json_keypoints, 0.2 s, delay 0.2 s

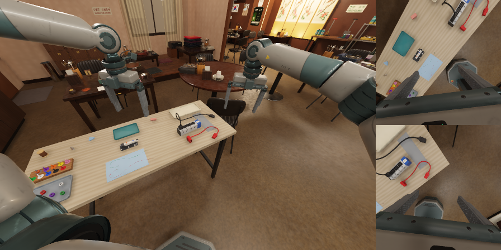R 719 -80 290, 0 0 -100, 0 -100 0, 128. L 493 380 337, 0 0 -100, 0 -100 0, 128. Camera 136 25 657, 71 21 -67, 28 -96 0
{"right": {"points": [719.1, -80.2, 410.0, 718.9, -6.4, 289.9, 718.8, -154.4, 290.2]}, "left": {"points": [492.8, 380.3, 457.0, 492.8, 306.1, 337.1, 492.6, 454.1, 336.9]}}

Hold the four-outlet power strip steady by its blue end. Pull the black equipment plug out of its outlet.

{"right": {"points": [719.2, -80.3, 364.7, 719.2, -6.3, 244.6, 719.0, -154.3, 244.7]}, "left": {"points": [492.6, 380.4, 412.1, 492.6, 306.3, 292.1, 492.4, 454.3, 292.0]}}
